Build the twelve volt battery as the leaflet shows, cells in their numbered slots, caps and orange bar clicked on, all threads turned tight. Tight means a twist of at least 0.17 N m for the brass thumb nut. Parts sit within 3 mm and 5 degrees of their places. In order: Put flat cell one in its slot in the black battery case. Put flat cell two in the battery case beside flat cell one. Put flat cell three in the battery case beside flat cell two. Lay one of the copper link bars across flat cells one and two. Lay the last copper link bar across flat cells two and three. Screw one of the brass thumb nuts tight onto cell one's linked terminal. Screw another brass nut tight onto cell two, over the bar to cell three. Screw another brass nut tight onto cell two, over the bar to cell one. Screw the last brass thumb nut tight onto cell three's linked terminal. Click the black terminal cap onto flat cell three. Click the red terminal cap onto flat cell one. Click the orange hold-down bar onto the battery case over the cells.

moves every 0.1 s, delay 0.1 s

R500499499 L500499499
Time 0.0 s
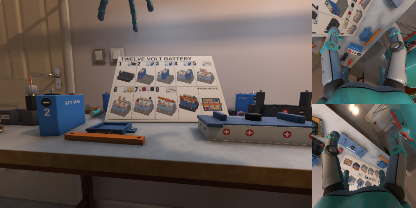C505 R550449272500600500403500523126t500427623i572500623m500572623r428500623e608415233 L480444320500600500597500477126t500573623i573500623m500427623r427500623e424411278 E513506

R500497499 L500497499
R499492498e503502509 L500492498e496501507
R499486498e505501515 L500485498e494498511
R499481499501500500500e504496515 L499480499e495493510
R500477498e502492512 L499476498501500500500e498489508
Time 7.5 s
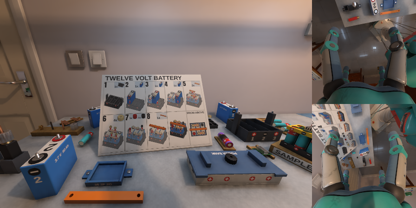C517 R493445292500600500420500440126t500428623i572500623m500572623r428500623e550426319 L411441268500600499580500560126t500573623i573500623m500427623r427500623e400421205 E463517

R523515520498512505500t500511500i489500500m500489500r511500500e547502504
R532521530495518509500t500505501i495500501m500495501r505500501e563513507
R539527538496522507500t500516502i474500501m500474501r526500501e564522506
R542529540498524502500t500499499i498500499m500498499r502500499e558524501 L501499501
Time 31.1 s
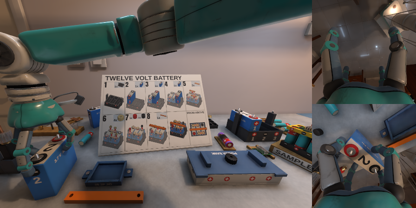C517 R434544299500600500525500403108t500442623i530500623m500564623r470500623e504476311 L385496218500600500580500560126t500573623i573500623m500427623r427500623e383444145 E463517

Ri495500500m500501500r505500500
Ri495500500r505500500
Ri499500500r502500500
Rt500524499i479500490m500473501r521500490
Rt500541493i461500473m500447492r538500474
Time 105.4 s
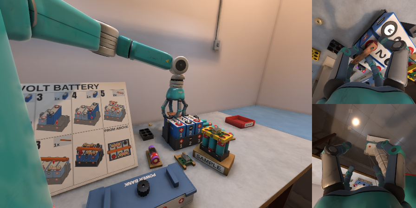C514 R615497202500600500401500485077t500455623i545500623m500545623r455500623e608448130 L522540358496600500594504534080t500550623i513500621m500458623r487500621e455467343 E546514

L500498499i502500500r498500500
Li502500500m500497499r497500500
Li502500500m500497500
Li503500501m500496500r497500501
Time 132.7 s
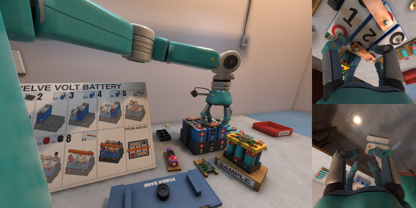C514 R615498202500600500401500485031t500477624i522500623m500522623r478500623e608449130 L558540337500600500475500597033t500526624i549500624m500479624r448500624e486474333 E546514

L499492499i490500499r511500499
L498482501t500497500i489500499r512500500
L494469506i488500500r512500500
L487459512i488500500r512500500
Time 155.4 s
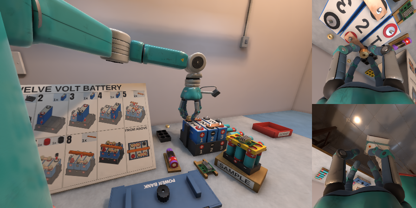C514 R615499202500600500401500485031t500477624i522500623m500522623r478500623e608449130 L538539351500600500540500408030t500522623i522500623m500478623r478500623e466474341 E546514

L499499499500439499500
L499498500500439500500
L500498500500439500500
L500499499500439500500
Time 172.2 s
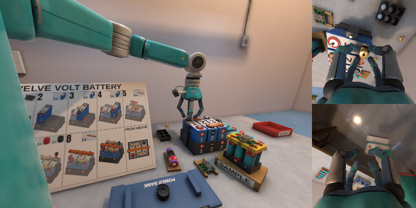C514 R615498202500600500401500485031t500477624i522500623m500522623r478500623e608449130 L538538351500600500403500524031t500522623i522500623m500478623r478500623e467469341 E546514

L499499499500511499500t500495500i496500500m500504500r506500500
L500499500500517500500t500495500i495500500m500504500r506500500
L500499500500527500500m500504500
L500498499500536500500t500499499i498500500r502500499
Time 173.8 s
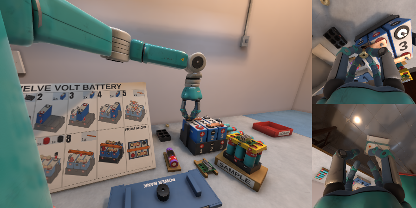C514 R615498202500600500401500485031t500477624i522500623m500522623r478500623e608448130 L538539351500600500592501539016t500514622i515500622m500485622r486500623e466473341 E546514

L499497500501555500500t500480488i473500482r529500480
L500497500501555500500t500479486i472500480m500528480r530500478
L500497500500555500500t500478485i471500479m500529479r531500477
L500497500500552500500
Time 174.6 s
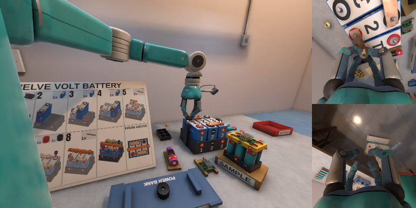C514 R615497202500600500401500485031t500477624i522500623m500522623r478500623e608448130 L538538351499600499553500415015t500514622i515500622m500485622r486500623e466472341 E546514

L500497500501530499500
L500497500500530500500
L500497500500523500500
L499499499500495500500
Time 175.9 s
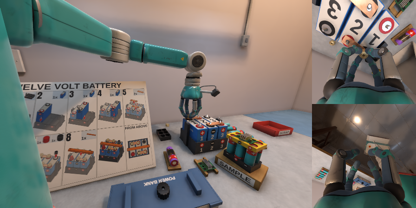C514 R615497202500600500401500485031t500477624i522500623m500522623r478500623e608448130 L538538351500600500510500400015t500514622i514500622m500485622r486500623e466473342 E546514

L500498499501503500500
hold
L500498499500501500500
Lt500483490i477501485m499523485r525501483
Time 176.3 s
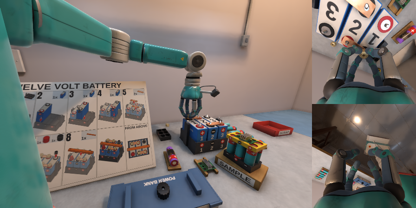C514 R615497202500600500401500485031t500477624i522500623m500522623r478500623e608448130 L538538351500600500505500400015t500514622i514500622m500485622r486500623e466473342 E546514

Lt500494497i491500496m500509496r509500496
Lt500501500i501500500m500499500r499500500
Lt500502500i502500500m500498500r498500500
L499499500t500503500i503500500m500497500r498500500
Lt500504500i504500500m500497500r497500500
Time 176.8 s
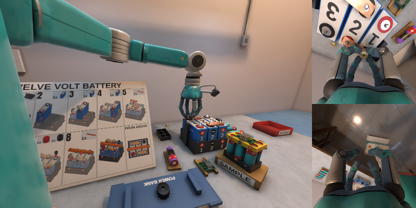C514 R615497202500600500401500485031t500477624i522500623m500522623r478500623e608448130 L538537351500600500505500400020t500516623i516500622m500482623r483500623e466473342 E546514

Lt500505500i505500500m500495500r494500499
Li504500501m500497501r495500500
Lt500503501
hold
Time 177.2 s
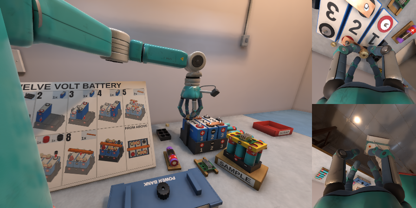C514 R615497202500600500401500485031t500477624i522500623m500522623r478500623e608448130 L538538351500600500504500400029t500521622i521500622m500478623r479500623e466473342 E546514

L500497499i501500500m500499500
L499491499
L498484500
L491479502500498500500
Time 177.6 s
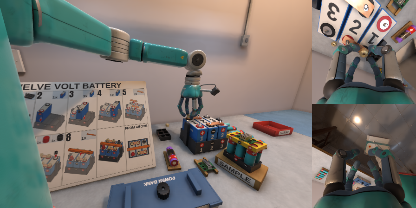C514 R615497202500600500401500485031t500477624i522500623m500522623r478500623e608448130 L537536351500600500504500400032t500522623i522500623m500477623r477500623e466473342 E546514

L482478505500494500500
L467488510500485500500
L455500513500477500500
L446507516500474500500
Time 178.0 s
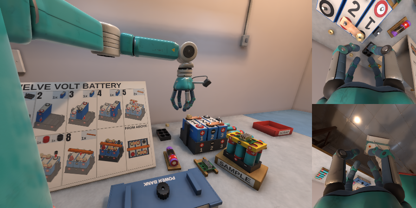C514 R615497202500600500401500485031t500477624i522500623m500522623r478500623e608448130 L527530354500600500519500402032t500522623i522500623m500477623r477500623e458469343 E546514

L441508519500475500500
L440506520500479500500
L440503518500482500500
L439501513500484500500
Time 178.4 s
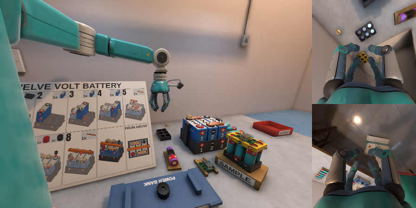C514 R615497202500600500401500485031t500477624i522500623m500522623r478500623e608448130 L506533361500600500549500413032t500522623i522500623m500477623r477500623e436467343 E546514

L437501507500487500500
L437501499500490500500
L437502492500493500500
L438502488500494500500
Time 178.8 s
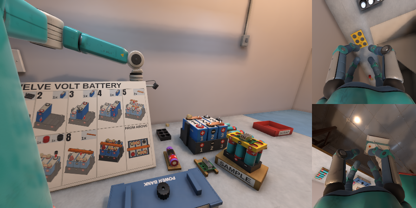C514 R615497202500600500401500485031t500477624i522500623m500522623r478500623e608448130 L476534364500600501566500425032t500522623i522500623m500477623r477500623e414463336 E546514

L438502486499494500500
L438502485499494500500
L438504486500494500500
L439506487500494500500e474482464
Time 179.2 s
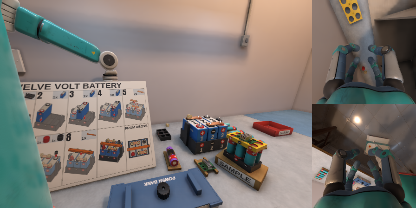C514 R615497202500600500401500485031t500477624i522500623m500522623r478500623e608448130 L449536359501600500573500431032t500522623i522500623m500477623r477500623e397454322 E546514

L439507487500494501500e478486466
L439509488500493500500
L438511488500493500500
L438513489500493500500
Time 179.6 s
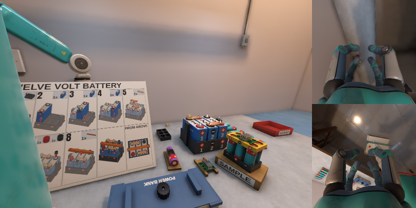C514 R615497202500600500401500485031t500477624i522500623m500522623r478500623e608448130 L423540354501600500579500439032t500522623i522500623m500477623r477500623e387447306 E546514

L440514490500493500500
L445515492500493501500
L451514493500494501500
L465510495500496500500
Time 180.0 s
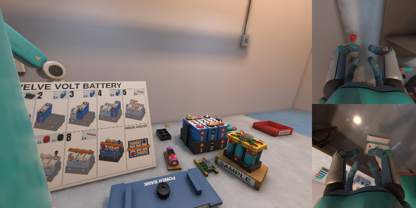C514 R615497202500600500401500485031t500477624i522500623m500522623r478500623e608448130 L398547350500600500585500447032t500522623i522500623m500477623r477500623e384443298 E546514

L479506497500498500500
L491502499
L498500499
L500499499
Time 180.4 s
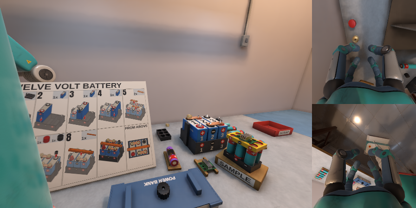C514 R615497202500600500401500485031t500477624i522500623m500522623r478500623e608448130 L390549349500600500586500450032t500522623i522500623m500477623r477500623e383444298 E546514

hold
L499499500
L497502501
L494505501
L493506501
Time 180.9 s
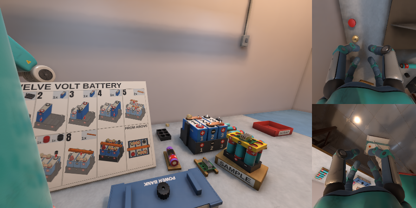C514 R615497202500600500401500485031t500477624i522500623m500522623r478500623e608448130 L390550349500600500586500449032t500522623i522500623m500477623r477500623e383444298 E546514

L493506501500499500500
L496503500
hold
hold
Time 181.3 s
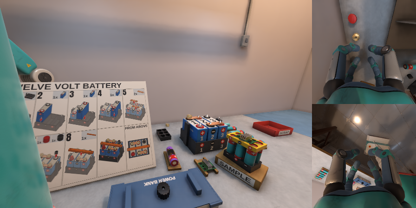C514 R615497202500600500401500485031t500477624i522500623m500522623r478500623e608448130 L387552349500600500587500450032t500522623i522500623m500477623r477500623e383445300 E546514

Li512500500
hold
hold
Li505500500
hold
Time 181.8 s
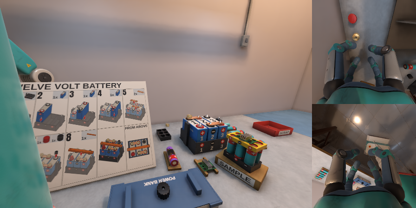C514 R615497202500600500401500485031t500477624i522500623m500522623r478500623e608448130 L387552349500600500587500450032t500522623i533500623m500477623r477500623e383445300 E546514

hold
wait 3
L500506499
L500512499
L500516500
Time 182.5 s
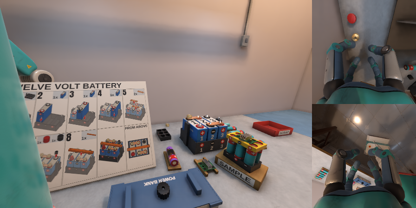C514 R615497202500600500401500485031t500477624i522500623m500522623r478500623e608448130 L387554349500600500587500450032t500522623i535500623m500477623r477500623e384445300 E546514

L500517500
L500515499
L500511499
L500506500
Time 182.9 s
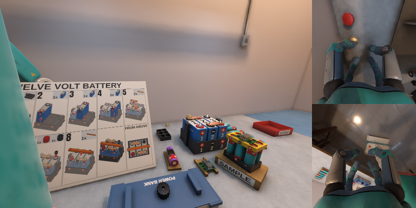C514 R615497202500600500401500485031t500477624i522500623m500522623r478500623e608448130 L387561349500600500587500450032t500522623i535500623m500477623r477500623e385448305 E546514

hold
hold
Li501500501
hold
Li501500501
L500500501i502500501
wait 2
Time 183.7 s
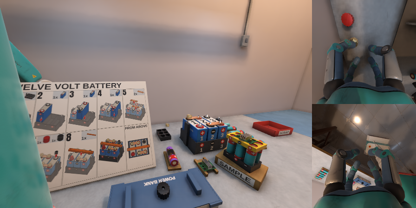C514 R615497202500600500401500485031t500477624i522500623m500522623r478500623e608448130 L388562349500600500587500450032t500522623i535500623m500477623r477500623e386449307 E546514

L500500500i504500500
Li505500500
Li506500500
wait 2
Li502500501
Li500500501
Li498500501
Li496500501
Li495500501
Li495500500
Li495500499
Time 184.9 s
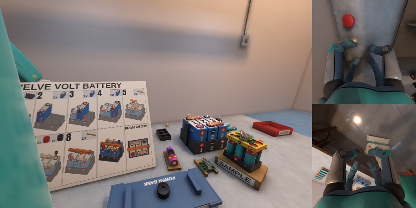C514 R615497202500600500401500485031t500477624i522500623m500522623r478500623e608448130 L388562349501600501587500450032t500522623i535500624m500477623r477500623e386449307 E546514

L499501497
L499500496i496500498
L500499493i499500498
L500500492i502500499
L501499492i504500501
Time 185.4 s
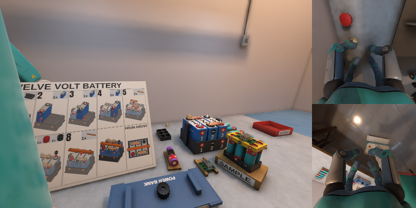C514 R615497202500600500401500485031t500477624i522500623m500522623r478500623e608448130 L388562348500600500587500450032t500522623i531500622m500477623r477500623e386449306 E546514

L501499492
L500500494
L500501496i502500501
hold
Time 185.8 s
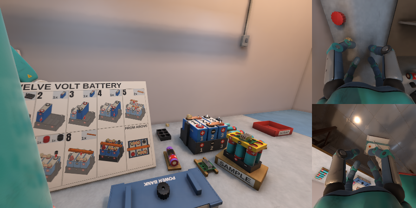C514 R615497202500600500401500485031t500477624i522500623m500522623r478500623e608448130 L388562345500600501587500450032t500522623i534500623m500477623r477500623e385448305 E546514

L500500499i504500502
Li506500503
Li507500503
Li508500502
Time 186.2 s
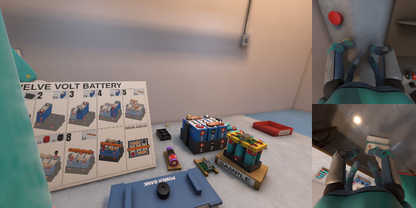C514 R615497202500600500401500485031t500477624i522500623m500522623r478500623e608448130 L388563344500600500587500450032t500522623i533500623m500477623r477500623e385448305 E546514

L500499500i499500500m500501500
L500495501i493500499
L500489502
L503478507i493500499
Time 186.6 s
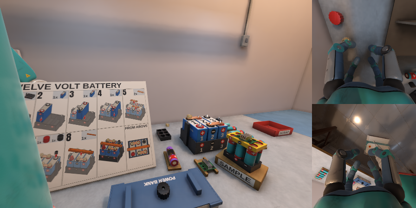C514 R615497202500600500401500485031t500477624i522500623m500522623r478500623e608448130 L388562344500600500587500450032t500522623i533500624m500478623r477500623e385447304 E546514

L507469514i494500500
L508471516i495500500
L506480514i496500500
L504489509
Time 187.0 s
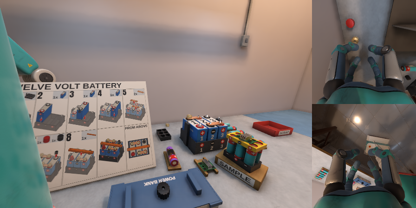C514 R615497202500600500401500485031t500477624i522500623m500522623r478500623e608448130 L390551349500600500587500450031t500522623i525500623m500478623r477500623e384444300 E546514

hold
hold
L500506502503500501500
L501514504506500502500
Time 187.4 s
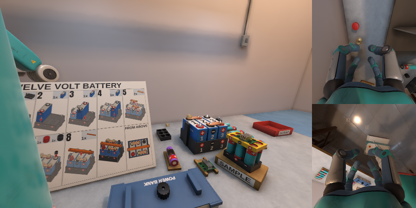C514 R615497202500600500401500485031t500477624i522500623m500522623r478500623e608448130 L392549351500600500587500450031t500522623i522500623m500478623r477500623e384444300 E546514

L501520506509501503500
L500522505510501503500
L501520503507500502500
L501517501
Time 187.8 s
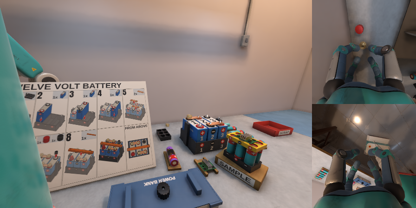C514 R615497202500600500401500485031t500477624i522500623m500522623r478500623e608448130 L392557354496599512586509450031t500522623i522500623m500478623r477500623e386445304 E546514

L500514501
L499512500
hold
L500501499
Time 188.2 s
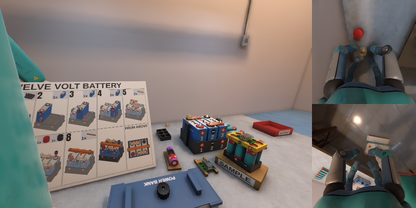C514 R615497202500600500401500485031t500477624i522500623m500522623r478500623e608448130 L392563354496599514586511451031t500522623i522500623m500478623r477500623e388448309 E546514

hold
L500499500
L500499500t500497500i497500500m500502500r503500500
L500499498498500499500t500493498i491500497m500508497r508500497
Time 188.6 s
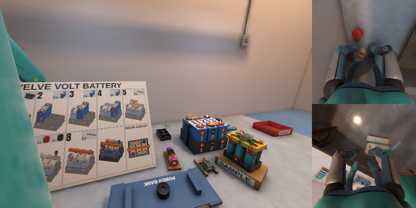C514 R615497202500600500401500485031t500477624i522500623m500522623r478500623e608448130 L392564354496599514586511451031t500522623i522500623m500478623r477500623e388449309 E546514

L501500496495500498500t500498500i498500500m500502500r503500500
L501500494493500498500
L501500493493500498500
L501501494493500498500t500501500
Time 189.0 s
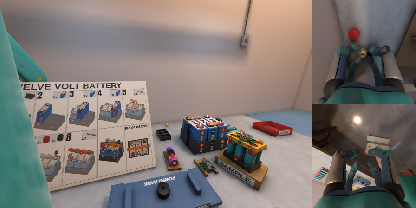C514 R615497202500600500401500485031t500477624i522500623m500522623r478500623e608448130 L392564352498600507586505450026t500519623i520500623m500480623r481500623e388449310 E546514

L502500495494500498500
L501500497
L500499499499500500500
hold
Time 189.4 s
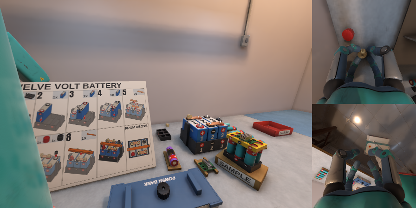C514 R615497202500600500401500485031t500477624i522500623m500522623r478500623e608448130 L393565350500600500586500450027t500520623i520500623m500480623r481500623e388450311 E546514

hold
L499499502
L499500503
L499500503
hold
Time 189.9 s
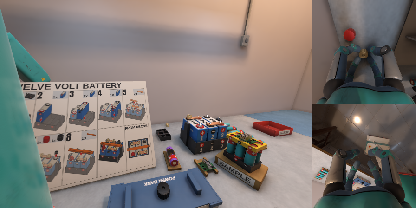C514 R615497202500600500401500485031t500477624i522500623m500522623r478500623e608448130 L393565351500600500586500450027t500520623i520500623m500480623r481500623e388451311 E546514

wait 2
Lt500495500i495500500m500505500r505500500
hold
Lt500495500i495500500m500505500r505500500
Lt500497498i495500497m500505497r505500497
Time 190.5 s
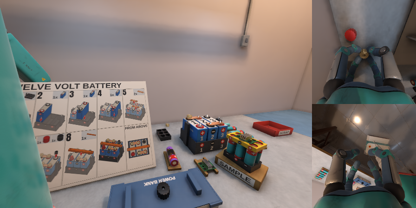C514 R615497202500600500401500485031t500477624i522500623m500522623r478500623e608448130 L393565351500600500586500450021t500517623i517500623m500483623r483500623e388451311 E546514

Lt500493496i488500494m500511494r512500494
Lt500488493i483500490m500517490r518500490
hold
hold
